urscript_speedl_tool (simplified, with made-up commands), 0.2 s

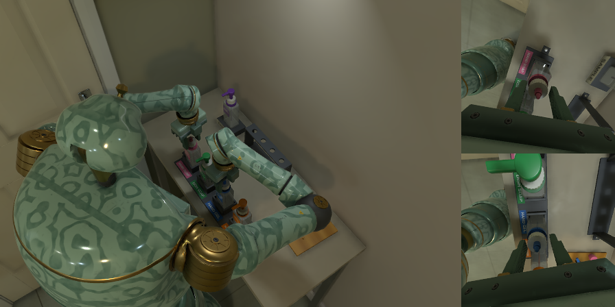R -22 1058 624, 0 100 1, 72 0 69, 43. L -136 1058 789, 0 100 0, 72 0 70, 43. Base. Camera 2025, 0 82 57, 100 1 0

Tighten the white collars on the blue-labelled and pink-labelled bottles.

right: speedl(in_tool([0.003, -0.003, -0.002, -0.04, 0.00, -0.95]), a=5)
right: rq_move(155)
left: speedl(in_tool([0.001, 0.002, -0.003, 0.00, 0.00, -0.95]), a=5)
left: rq_move(155)
set_base([0.000, 0.000, 0.00])
